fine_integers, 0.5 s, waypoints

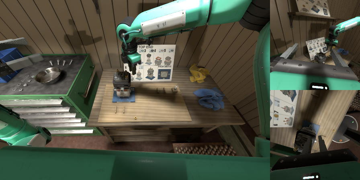R 559 37 287, 6 -7 -100, -85 -53 -1, 23. L 416 353 481, 79 -61 -7, -61 -78 -10, 110. Base. Head 2 50. Camera 132 6 640, 64 2 -77, 4 -100 0
55869,3650,28721,27181,-15035,1288,2288,41581,35273,48066,19117,-7604,18430,11000,0,0,0,415,8782

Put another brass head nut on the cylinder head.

53136,-8273,28543,30114,-5832,4111,2288,41580,35187,48090,19125,-7619,18440,11000,1,-3,2,413,8780
